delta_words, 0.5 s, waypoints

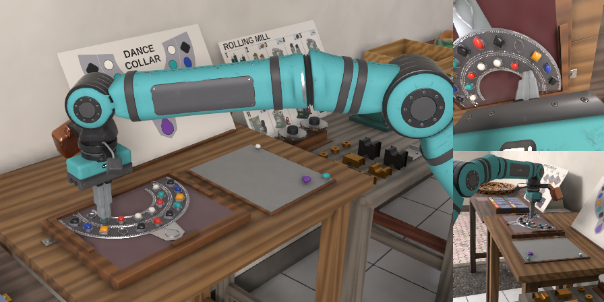R -229 585 966, 0 100 0, -73 0 -68, 0. Camera 1450, 0 43 90, 100 -1 0

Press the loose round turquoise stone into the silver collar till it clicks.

R right 18 up 21 away 22 tipaway 0 open 25
